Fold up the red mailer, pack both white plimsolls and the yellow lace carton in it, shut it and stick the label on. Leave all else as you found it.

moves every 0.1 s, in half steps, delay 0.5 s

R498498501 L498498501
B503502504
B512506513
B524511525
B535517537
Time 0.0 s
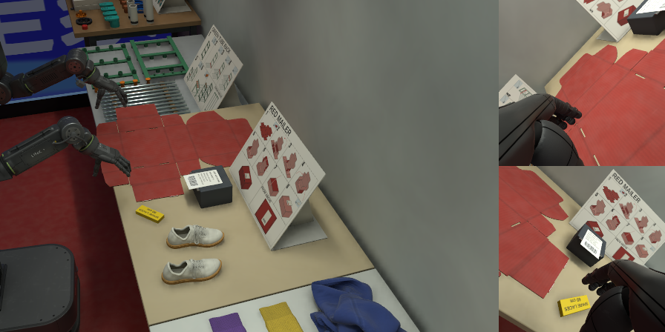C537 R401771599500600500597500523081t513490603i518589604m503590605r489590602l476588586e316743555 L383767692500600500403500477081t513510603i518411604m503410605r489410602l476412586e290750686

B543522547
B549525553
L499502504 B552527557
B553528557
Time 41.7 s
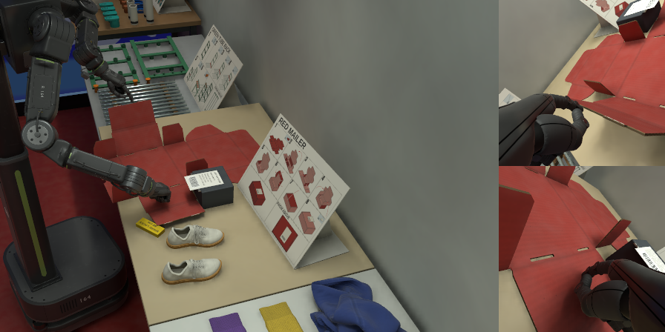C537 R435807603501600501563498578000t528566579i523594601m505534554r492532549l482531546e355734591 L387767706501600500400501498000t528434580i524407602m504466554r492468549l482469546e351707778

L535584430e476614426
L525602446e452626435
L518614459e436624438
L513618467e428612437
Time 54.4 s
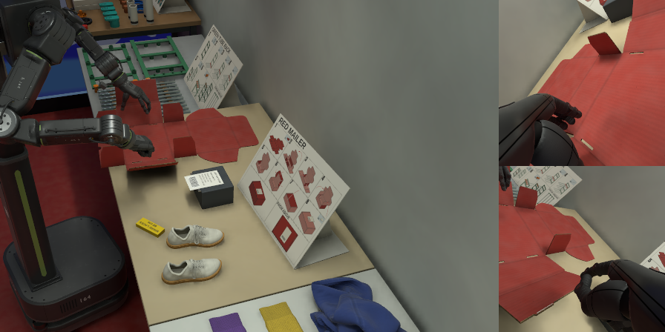C537 R421771617497599511575495565000t528564582i524592602m505533556r492532550l482531546e333723587 L399788719500600500401500515081t513510603i518411604m504410605r490410603l476413586e328727779

Rl499519494
R499500504t500504501i499498501m500498500r500501499l501494502 L498496501502502499500t500498501i500502501m500503501r500502500l500501501
R512500525499488504500t500511501i499493501m500491500r500492499l501490504 L496484499508510493500t500493501i500508501m500509500r500508500l501505503
R528500554500474506500t500516501i500488501m500488500r500489500l501491504 L491470497516518484500t500489501i500512501m500512500r500512500l501509504
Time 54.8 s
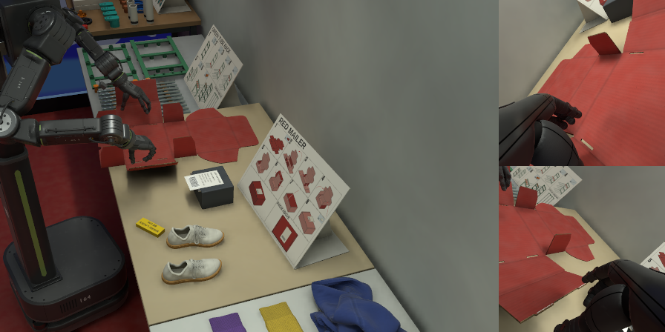C537 R421771617497599511575495565071t515500606i518590604m504578606r490568604l479556591e333723587 L399788719500600500401500515081t513510603i518411604m504410605r490410603l476413586e328727779

R540500573501464508500i500488500m500488500r500489500l501492501 L484462497523526480500t500488501i500513500m500511500r500510499l501510504
R544502580501460510500t500510500i500489500m500488500r500488500l500495500 L478462497524528478500i500511500m500512500r500510499l500508503
R545502582501460510500t500505500i500489500m500488500r500489500l500497500 L469466495524530478500i500512500m500512500r499511500l500509502
R545500582501460510500t500506500i500494500m500495500r500490500l499501499 L460470494524530478500t499496498i500505500m500511500r499512500l500508501
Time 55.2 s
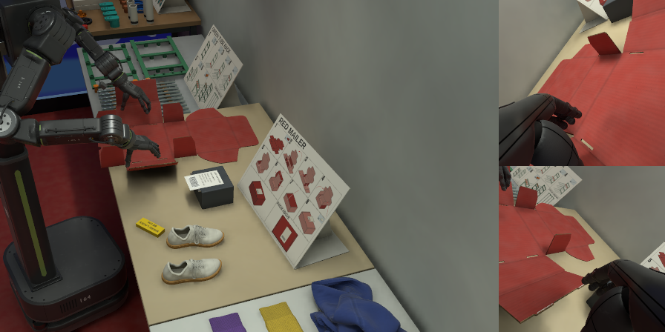C537 R422771618497599511575495566081t513493604i518588605m503587605r489588603l476581590e335724587 L399788719500600501401500516081t513510604i518412605m504412605r490411603l476413587e328727779

R545498582503460510500i500496500m500495500r500495500l499503498e631492496 L456476495526530477500t499493499i500505500m500505500r500505500
R542498581503460510500t500504500i500497500m500497500r500497500l499503498e635482501 L452482494526528477500t500490500i500503500m500503500r500504500l500504500e478492515
R542500581502460508500t500508499i500495499m500497499l499507498e633478515 L450488495525528480500t501492500i500507499m500503499e475494514
R544500580502460508500t500501500i500498500m500499500l499506498e632476527 L450490495525528480500t500499500i500502500m500501500l500501500e471496513
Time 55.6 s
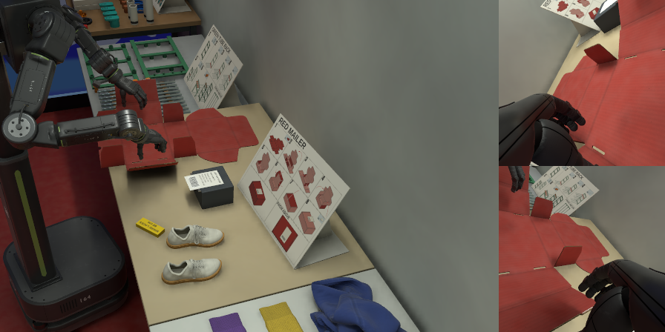C537 R429771630489599509559499581051t513508605i518573605m503572605r489573602l478569593e354726583 L396781718514598513406509532057t513496606i518428605m504427605r490425602l477424591e326725782

R545500582502460508500l499499499e627482544 L450494495525528480500t500498500i500502500m500501500e468498512
R544500580501460510500l500495500e621486558 L448496495524530478500i500498501m500499501
R542500581501462510500t500499500l499498499e611492574 L448496495524530478500i500499500
R542502581503462510500e601496588 L448496495526530477500
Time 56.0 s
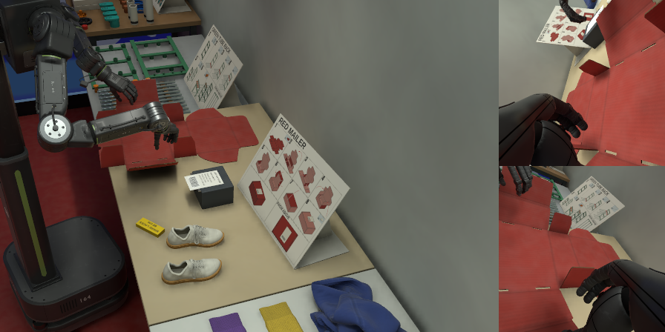C537 R436772643481598507540501592041t513513605i518567606m503566605r489566602l478568593e372725583 L390777718529593523414515548044t512490605i518434605m504434605r489433602l477432592e322724784

R542512581502462508500l499502498e589502602 L450500495526528477500
R541526575502460508500l500502499e580506613 L450504495524528478500
R530548562502460508500l500500499e568504615 L451510497525528480500
R520562544502462508500e561492607 L453516496525530480500
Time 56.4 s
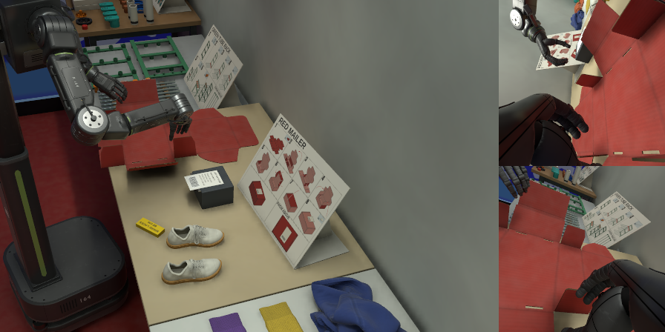C537 R445772660473596501512502599038t513514605i518565605m503565605r489565602l478565594e401721593 L381775717548582531428517568038t513486605i518436606m504435605r489435602l477433592e315724787

R512548524501472504500e543488575 L460526498526530477500
R505524509e522490537 L468536498524530478500e470506499
L475542500524528478500e468512493
L481544500525528480500e479510492
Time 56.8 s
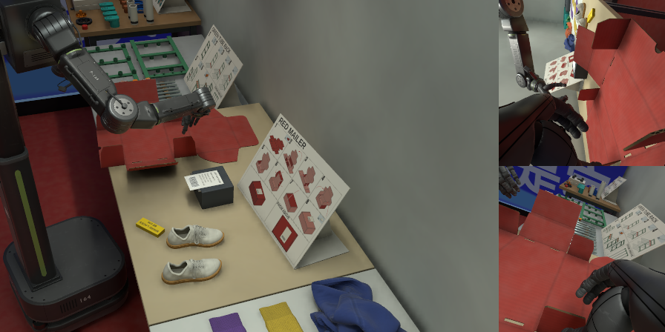C537 R453776673467594495487501599038t513514605i518565605m503565605r489565602l477567592e416722612 L373775716565569533444514582038t513486605i518436605m504435606r489435602l477433592e309723789

L489532499519520486500
hold
hold
hold
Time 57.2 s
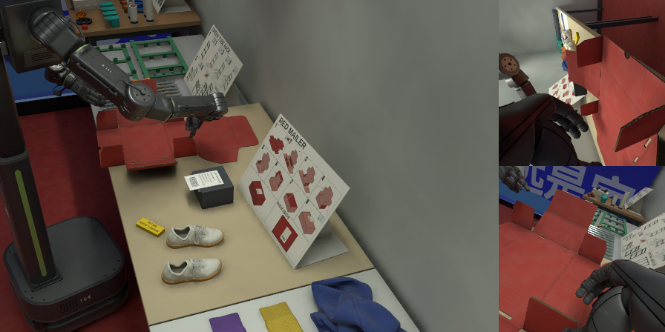C537 R455784677465593490472500596038t513514605i518565605m503565605r489565602l477567591e421720622 L368779716578555530460508591038t513486605i518436605m504435606r489435602l477433592e305724789

R497498499
hold
hold
R497498499
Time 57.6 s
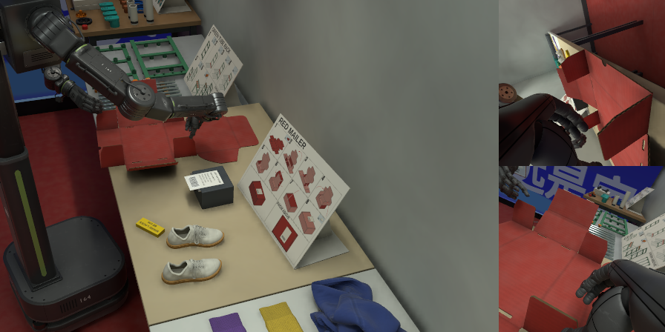C537 R455784677466594490472500596038t513514605i518565605m503565605r489565602l477567591e421720622 L366784716586544525472500596038t513486605i518436605m504435606r489435602l477433592e302725788

hold
hold
R497498499 L499498498e482506495
Le450514487
L497498499499500498500e421520477
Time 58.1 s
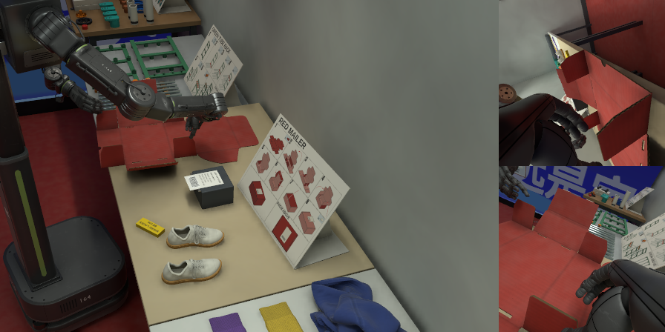C537 R455784677466594490472500596038t513514605i518565605m503565605r489565602l477567591e421720622 L366784716586544525472500596038t513486605i518436605m504435606r489435602l477433592e302725788

Le410522468
Le410522459
Le414520454
L498500501e421520449
Le426518446
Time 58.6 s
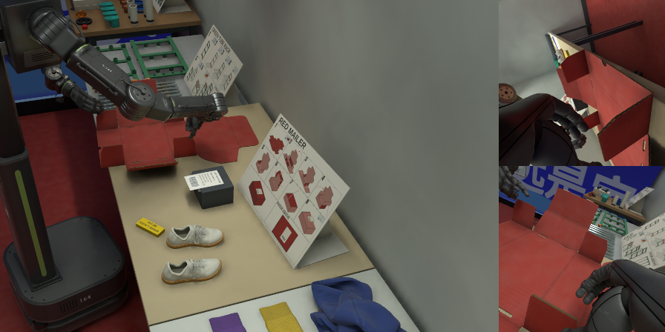C537 R455784677466594490472500596038t513514605i518565605m503565605r489565602l477567591e421720621 L366784715586544525472500596038t513486605i518436605m504435606r489435602l477433592e299726787

Le431518442
Le439514440
Le448512441
Le458510446
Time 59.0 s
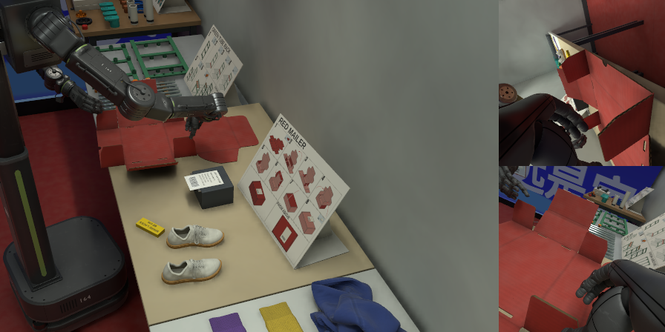C537 R455784677466594490472500596038t513514605i518565605m503565605r489565602l477567591e421720621 L366784715586544525473500596038t513486605i518436605m504435606r489435602l477433592e279731778

L498500501e467510454
Rt500502500i500497500m500498500r500497500l500497500 Lt500498500i500502500m500503500r500502500l500501500e476508464
R497506499t500505500i500495500m500495500r500495500l500494500 L498508501t500495500i500505500m500506500r500505500l500504500
R497514499i500495500m500495500r500495500l500494500 L499520498r500505500
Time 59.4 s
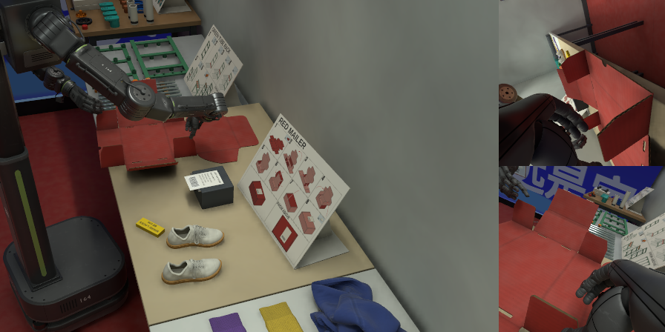C537 R455784677466594490472500596038t513514605i518565605m503565605r489565602l477567591e421720621 L366784715586544524473500596038t513486605i518436605m504435606r489435602l477433592e268734768

R497522499t500505500i500494500m500495500r500495500l500494500e504500511 L499528496t500495500i500505500m500506500r500505500l500504500
R499524498t500504500i500494500m500495500r500494500l500494500e506498513 L499530496t500495500i500505500m500506500r500505500l500504500
R499524496t500504500i500494500m500495500r500494500l500494500e506498513 L499530496t500495500i500505500m500506500r500505500l500504500
R498524494t500504500i500494500m500495500r500494500l501495500e504500513 L498530494t500495500i500505500m500506500r500505500l500505500
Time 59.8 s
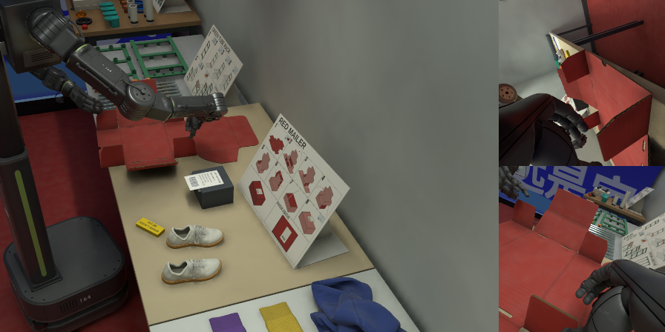C537 R455784677466594490472500596034t513516605i517563606m504563605r489563602l476564591e421720622 L366785715587544525473500596034t513484605i518438605m504438606r489437602l477434592e263735761

R498522494500500500500t500505500i500494500m500495500r500494500l501495500e502500514 L500530494t500495500i500505500m500506500r500505500l500505500
R500524494t500505500i500494500m500495500r500494500l500495500e503502516 L498532492t500495500i500505500m500506499r500505500l500505500
R500524494t500505500i500494500m500495500r500494500l500496500e503502516 L499530492t500495500i500505500m500506499r500505500l500506500
R500522494t500505500i500494500m500495500r500494500l500496500e503502516 L499528492t500495500i500505500m500506500r500505500l500506500
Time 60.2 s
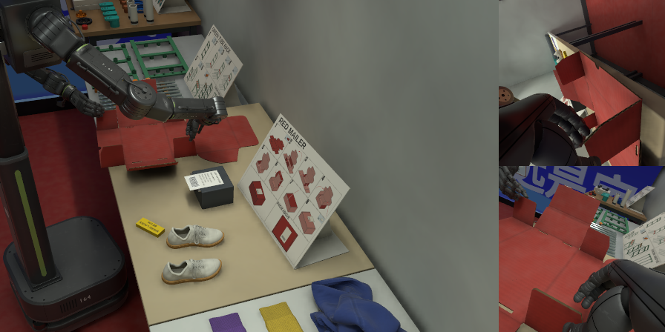C537 R455789677466593490472500596022t513521605i517555606m504557605r489556602l476556591e422720624 L366790715587544525472500596021t513478605i518444605m504445606r489443602l477440592e262737755

R499514496t500505500i500493500m500495500r500494500l500496500 L498520494t500494500i500505500m500505500r500505500l500506500
Rt500505500m500495500l500496500 Lt500494500i500506500m500504500r500505500l500506500
Rt500505500m500494500l500495500 Lt500497500i500506500r500505500l500506500
Rt500507498i500495498m500498499r500496499l500494500 Lt502484494i499507497m500505498r500507500l501508500
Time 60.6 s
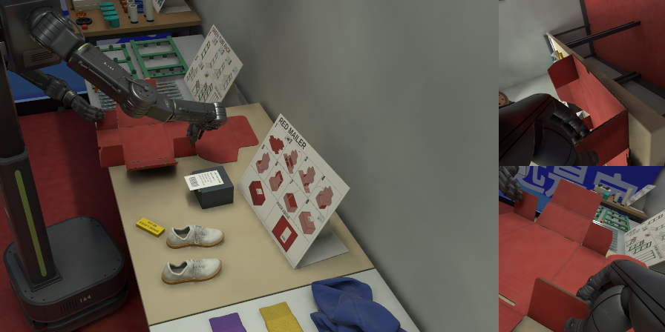C537 R455793676466593490472500596012t513526605i517549606m504551605r489550603l477551591e422721626 L366795714587543525473500596010t513473605i518449605m504451605r489448602l477445592e262739751

Rt502524489i499486494m500495497r500496499 Lt505469483i498514492m500509495
Rt505537476i498479488m501492493r501493497 Lt508458469i498521486m501513491r501507497
Rt507540471i498475485m501490493r502493497 Lt507460471r502508496
Rt507539472i500474485m501488493r502492496l501499500 L500498500499500503500t506459471i495522488m502514493r502508496l500502499
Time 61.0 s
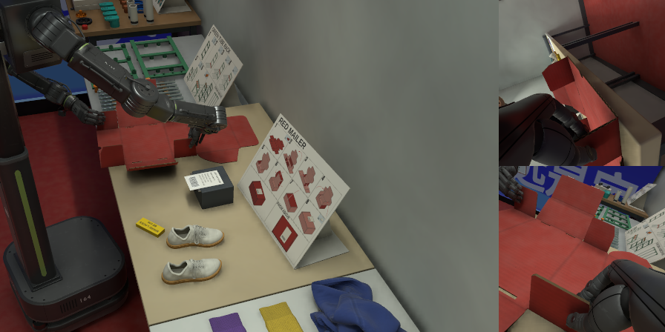C537 R456795675466593490472500596002t513530605i518544606m504545606r489543603l477546592e422721628 L366798713587543525472500596001t512469605i518455606m504456606r489454602l476452592e262741746

R497496499503500495500t506537473i498471483r502494497 L510488499496500514500i497524486m502514493r502506497
R493492498503500489500t505536474r501495498l500499500 L516478503492500528500t505461472i498525486r501504498e581484638
R491490499504502486500 L513480508491500532500e595476642
R487490500504502486500 L509486510491500532500e586474607
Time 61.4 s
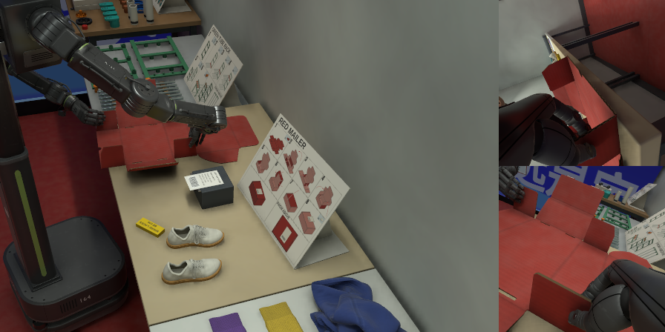C537 R456795675466593490472500596000t513534604i516544606m505544604r489542602l476541592e422721628 L366798713587544525472500596000t514466604i520456605m503458605r489459602l477459592e262741746

R487490498506500486500 L508488506492500528500
R486490496506500486500 L509486503493500525500
R486488496505500484500 L511486503493500523500
R484490497505500484500 L512488505493500523500
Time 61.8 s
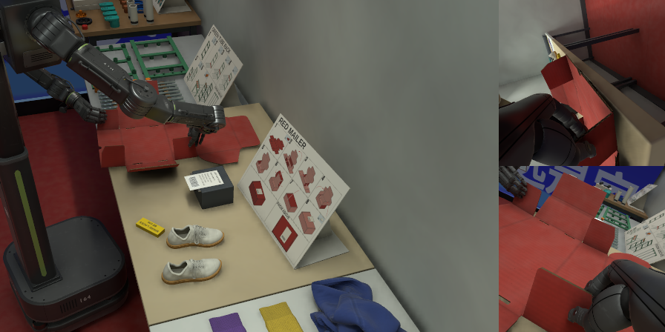C537 R455795675470595491472500596000t514535603i518544606m501543604r490539602l477540592e422721625 L368796713582553523472500596000t514466604i518456605m503458605r490460602l477461591e268740758

R484490497507500481500t504537474 L514488504493500523500
R484488497509500481500 L514490504493500523500
R477486495511500474500 L520486504491500530500
R470484493512500465500 L525484507487500540500t505459471i498522487
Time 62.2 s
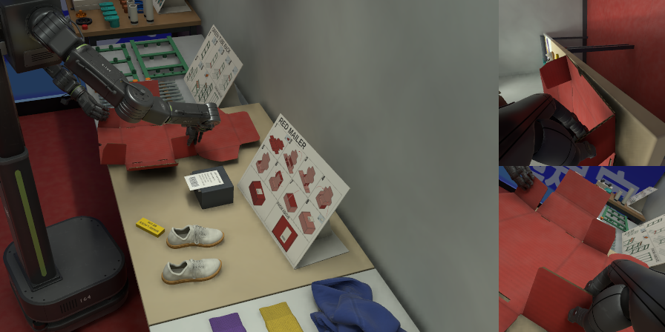C537 R454793674478597493472500596000t514535603i518544606m501543604r489538602l476540592e420719617 L370794714571567521472500596000t514466604i517456605m503458605r490461602l477461591e282736774

R463484491512500458500 L530482507485500545500
R462484491514500458500 L530484509485500547500
R467486494513500462500 L528488508487500540500
R471490495511500469500 L523490507491498532500
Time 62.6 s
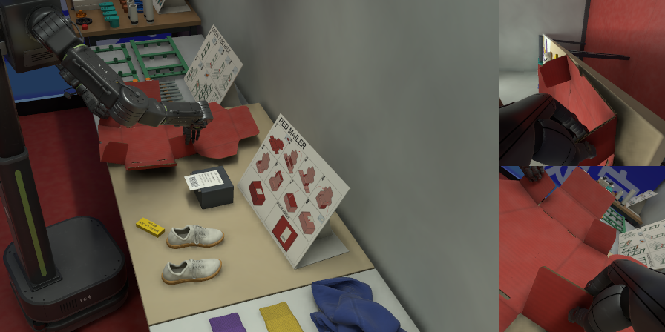C537 R452792674492600498472500596000t514535603i518544606m501543604r489538602l476540592e417716607 L372793715559579517473500596000t514467604i517457605m503459605r490461602l477461591e295731782

R475494495509500476500t503537474i497471482m503488493 L520494504491498526500
R475496495507498477500 L518494503491498526500
R473496494509500470500 L523496505491500530500
R467496494511500463500 L528498508489500539500
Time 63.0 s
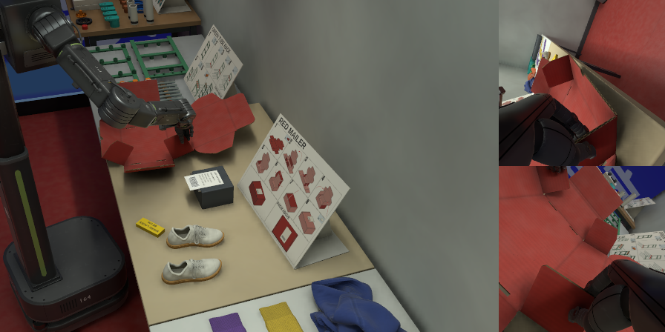C537 R448789672515599503473501596000t514535603i518544606m501543605r489538602l476540592e413711597 L376791716539592511473500596000t513467604i518457605m503459605r489460602l477461591e309725787

R458498494514498458500t502537474i497470482m500489493r500500501 L534500508487500544500
R456498495516496457500 L537502509487498546500
R463500495513498462500 L530504507489498539500
R468502493511500469500m503487492r500502501 L523504505489498531500
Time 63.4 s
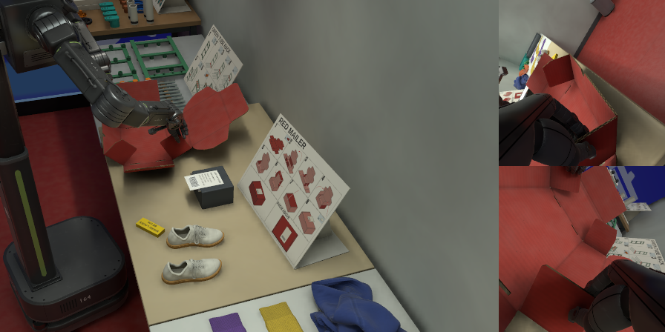C537 R444788671533594508473501596000t514535603i518544606m505543605r490536601l476540592e410706590 L379790717520598506473500596000t513467604i518457605m503459605r489460602l477461591e324716790

R475502493509500474500 L516506505491498526500
R475504495507500477500 L516506503491500524500
R475506495508500472500 L520510504491500530500
R472510492509500468500 L527512506489500537500
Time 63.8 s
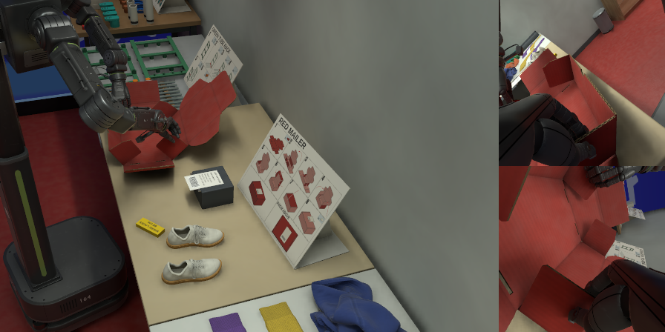C537 R440788670553583515472500596000t514535604i518544606m501543605r490535601l476540592e403708586 L384790718496600500473499596000t513467604i518457605m503459605r489460602l477461591e335710788

R469514489511500463500 L529516505489498543500
R467516489511500461500 L527516506489498543500t505459471m502514491
R470520491509500462500 L518512503491498530500
R472522492507502464500
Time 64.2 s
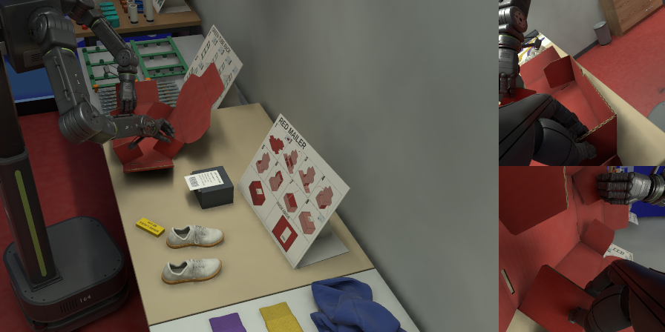C537 R436788670567571520472499596000t514535604i518544606m503543605r490536601l476540592e386718582 L387791719477597494473500596000t513467604i518457605m503459605r489460602l477461591e341713783

R475522493507502468500
R479522494506502473500i497470481m501487492r499502501
R486518496505500482500 L501504497500500500500
hold
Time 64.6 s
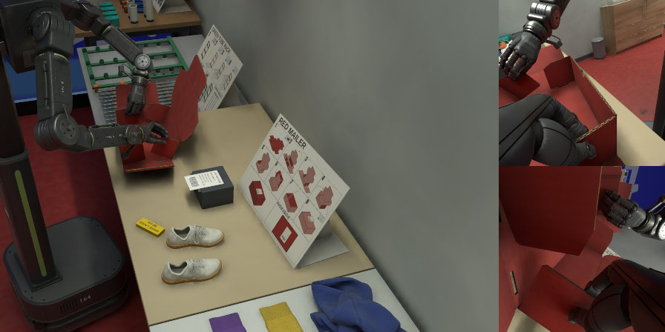C537 R432789668580555524472499596000t514535603i518544606m503544605r490536601l476540592e371724582 L391793720455589488473499596000t513467604i518457605m503459605r489460602l477461591e347717774

hold
hold
hold
R502506499496502514500
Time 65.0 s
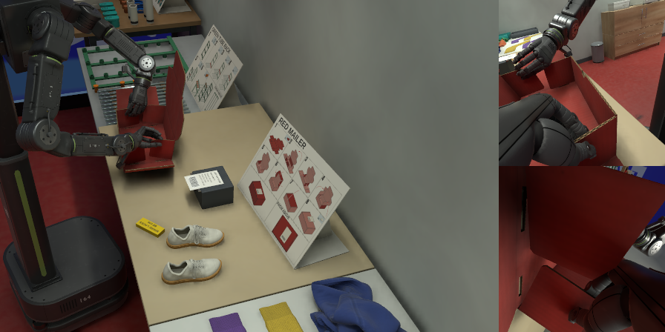C537 R428791667589537526472499596000t514535603i518543606m504544605r490536601l476540592e356731588 L391793720452587486473500596000t513467604i518457605m503459605r489460602l477461591e349719771

R504504499492504528500t500532481i497475486m500491495r499504502 Lt502464478i498517491m501511494r501503499
R504502499489504537500t498525487i498479489m500493496r499505503 L503504495t500471485i499513494m501509495r501502499
R503504497487504538500t497519491i498482491m500495497r498507504 L503504491501502502500t498477489i499509496m501507496r500501499
R498508494490504528500t496515494i498484493m500496498r498509505 L503504489501504502500t498480491i500508497m500506497
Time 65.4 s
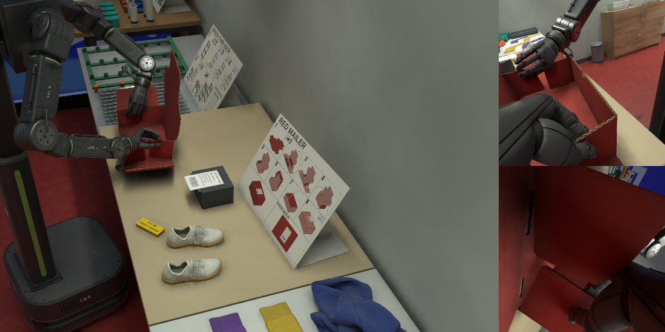C537 R427791667590534526472499596000t514535603i518543606m504544605r490536601l476540592e354732589 L391793720452587487473500596000t513467604i518457605m503459605r489460602l477461591e349719771

R493512492t495512495i498485494 L501504489500506500500t497483493i502506498m499505498r500501500
R490516488t501513495i499489496m499497498r500502501 L499504492t497484494i501504498m499504498r500501500
R489516487t502512495i497490496 Lt497485495i500503499
R492516488t501512496i495492497m500498499r499504502 Lt497486495i500502499
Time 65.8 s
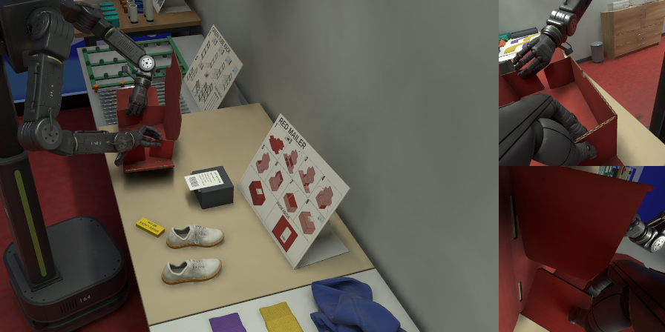C537 R427790667584549523474499597000t513534604i518544606m504544605r490535600l476540592e358729586 L391793720452587487473500596000t513467605i515457605m504458605r490460602l477461591e349719771

R492514488498500501500t500511496i497492497r499505503 L499504496t497487495
R493514492501500491500t499511496i499493497m500499499 Li500501499
R496514493505500482500t499510496i499494498m500499499 Li500501500
R496512495505500475500r499505503 Lt498488496m501503499
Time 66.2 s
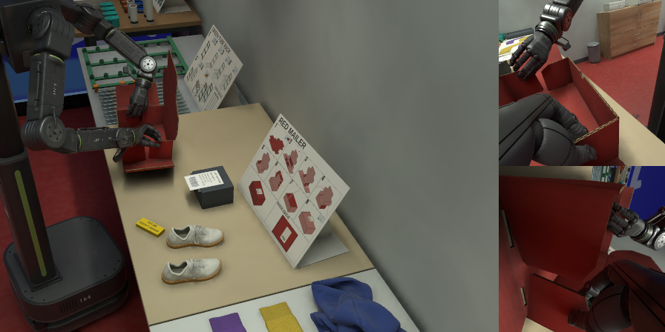C537 R426791666580556520476499597000t513533604i521543606m504544605r491534599l476540592e362727583 L392793719452587488476500597000t512469605i517457605m503458605r489459602l477460591e351719769

R497512497504500473500
R497510499503500482500t499509497
R497506499501502491500m500497499r499503502
R499506498t499508497
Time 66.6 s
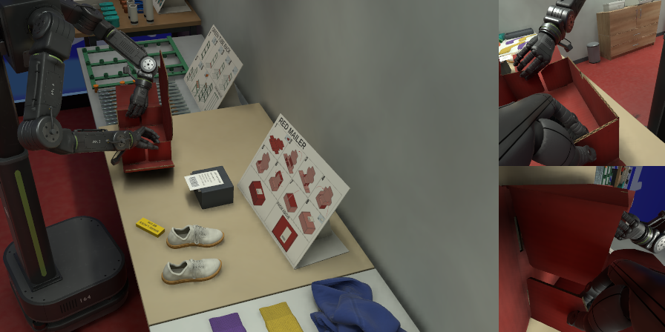C537 R425792665582553521475499597000t513532605i518543606m504544605r491534599l476540592e359726583 L392793719452587488476500597000t512469605i517457605m503458605r489459602l476460592e351719769

hold
hold
R499506498501500496500
R499506498501500491500
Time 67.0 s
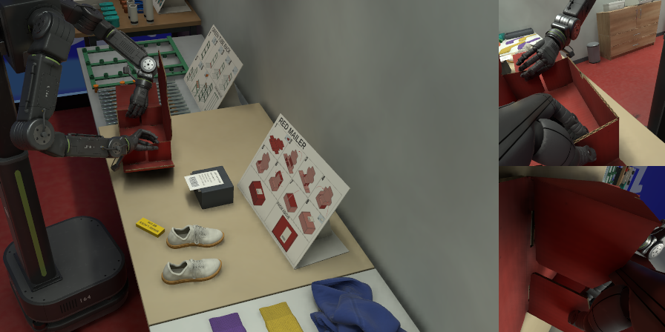C537 R425792665589540523475499597000t513533604i518544606m504545605r490535600l476540592e351730588 L392793719452587488476500597000t512469605i517457605m504458605r489459602l476460592e351719769

hold
R497508497t498508497r500501501
R497508497499500496500
hold
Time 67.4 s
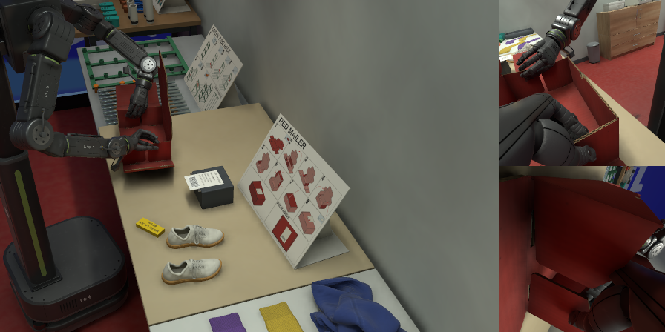C537 R425792665589540523476499597000t513533604i518544606m503545605r490535600l476540592e351731588 L392793719452587488476500597000t512469605i517457605m504458605r489459602l476460592e351719769

Lt500488496l502501500
Lt500491497m500502499r500501500l501501500
L497500497t500497499i500501500m500501500l500501500
Lt500501500i500499500m500499500r500499500l499499500
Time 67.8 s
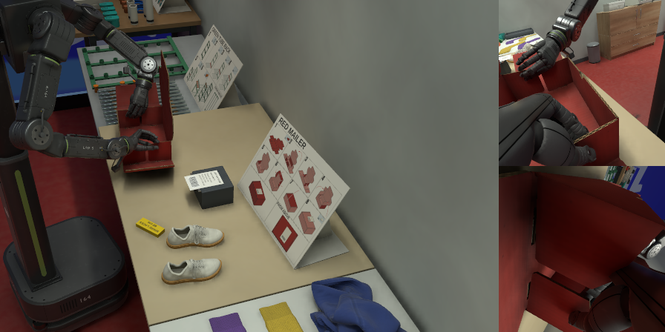C537 R425792665590537523476499597000t512533604i518544606m503545605r490536601l476540592e350731589 L392793719452587488476500597000t511469605i517457605m504458605r489459602l476460592e351719769

L497498497t500501500i500498500l499498500
Lt500501500i500497500m500498500r500497500l501499499
Lt500502500i500497500m500497500r500497500l500497500
L500492500499500496500t500505500i500494500m500492500r500493500l500494500
L503456501497500478500t501509499i500489500m500487500r500486500l500483500e480472548
L504414507495500458500t501513499i500485500m500487499r500483500l501480500e456450585
L502388525492498442500t501516499i500482500m500485500r501482500l500482501e433438605
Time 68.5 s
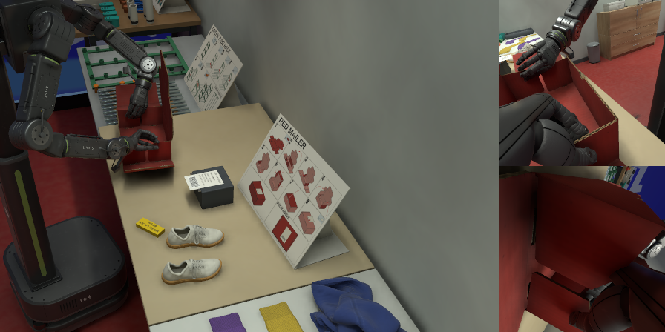C537 R425792665590537523475499597000t512533604i518544606m503545605r490536601l476540592e350731589 L392793718452587488476500597003t511471605i517455605m504457606r489457603l476459592e351719769

L498386547491498438500t500513500i500485500m500485500l500486500
L494402573492500435500t500508500r501490499l501492500
L492422593492500435500l501494499
L490440606492500435500l501496499
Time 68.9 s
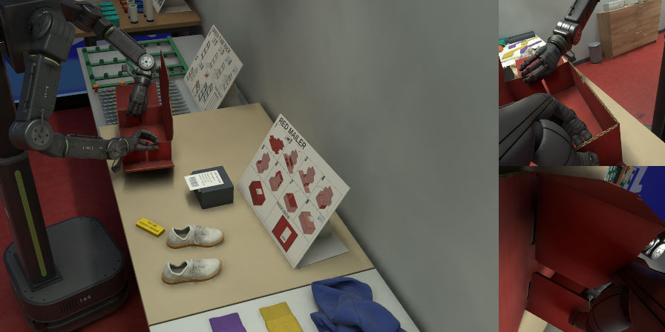C537 R425792665590537523475499597000t512533604i518544606m503545605r490536601l476540592e350731589 L393787719462592487476504597022t512479605i517445605m504445605r489444603l476444592e347715776

L486458614492498435500m500499500
Rt498508498m500498500 L483488619492498435500e376516520
L479516614493498439500e392528505
L485522578497498457500
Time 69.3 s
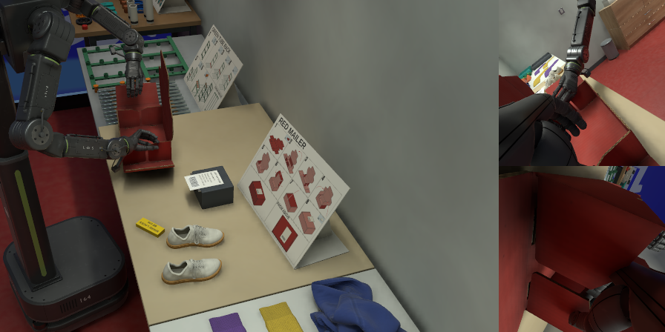C537 R425792665590537523475499597000t512533604i518544606m503545605r490536601l476540592e350731589 L394770728496598483479516596048t512491604i517430605m504431605r490431602l476431592e335707790

L491514538
L499504509500500494500
L500502500
hold
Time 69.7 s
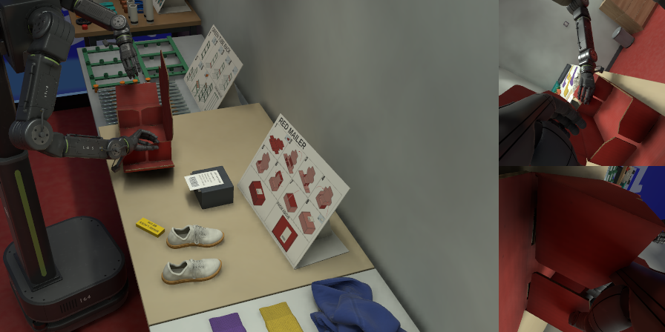C537 R425792665590537523475499597000t512533604i518544606m503545606r490536601l476540592e350731589 L393764748535591477488528595050t512492604i517430605m504430605r490429602l477428591e312707798

hold
hold
hold
hold
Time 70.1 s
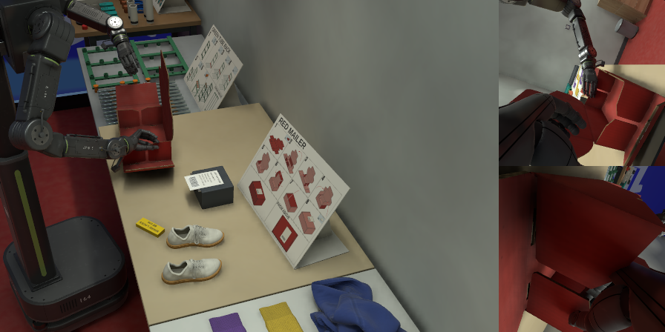C537 R425792665590537523475499597000t512533605i518544606m503545606r490536601l476540592e350731589 L392766755547585477491531595050t512492604i517430605m504430605r490429602l477427591e303710798

L501500496
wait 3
L491530530496504499500
L485560559489506499500
L483590572486506496500
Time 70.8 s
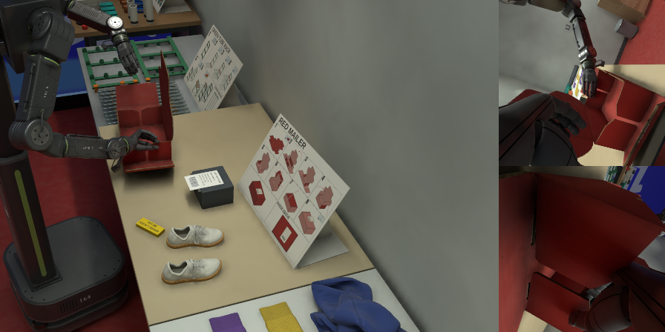C537 R425792665590537523475499597000t512533605i518544606m503545606r490536601l476540592e350731589 L392766755547585477491531595050t512492604i517430605m504430605r490429602l477427591e304710797

L487600559484506497500
L497594511480508498500e555556455
L509576463475510502500e568554449
L520548431473512507500e570546449
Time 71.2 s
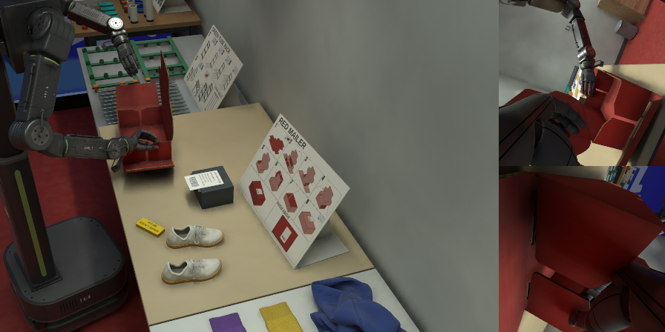C537 R425792665590537523475499597000t512533605i518544606m503545606r490536601l476540592e350731589 L391771760547584473493534594050t512492604i517430605m504430605r490429602l477427591e304713796

L523528419471512513500m500499500e564538450
L523506415472510517500e552526460
L522492416473506521500e540518468
L521480420476506522500e530512476
